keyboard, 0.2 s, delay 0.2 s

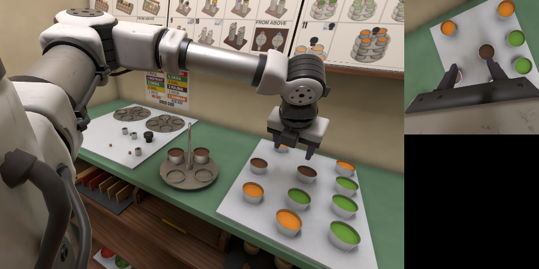R 245 256 417, 34 85 40, 78 -1 -63, 66. Camera 364, 2 48 88, 100 -5 0

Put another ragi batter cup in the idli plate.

> d13 f13 s1 q2
